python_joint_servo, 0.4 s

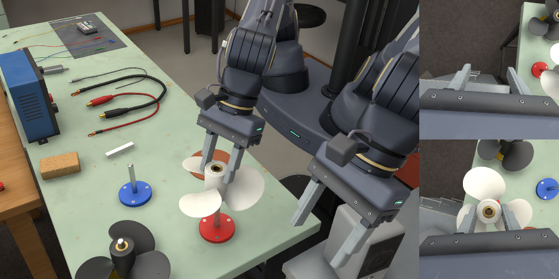R joints -53 67 -17 44 -9 65 28, 548 238 167, 35 12 -93, 34 -94 0, 45. L joints 31 18 8 73 -10 58 -26, 536 479 230, 43 0 -90, 0 -100 0, 68. Torso joints 447. Camera 832 688 657, -40 -68 -62, -86 51 0
right.servo_j([-0.933, 1.178, -0.291, 0.759, -0.155, 1.128, 0.484])
right.gripper.move(0.045)
left.servo_j([0.536, 0.322, 0.132, 1.268, -0.173, 1.011, -0.451])
left.gripper.move(0.068)
torso.move(0.447)

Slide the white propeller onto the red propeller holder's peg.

right.servo_j([-0.936, 1.181, -0.292, 0.797, -0.157, 1.087, 0.493])
right.gripper.move(0.030)
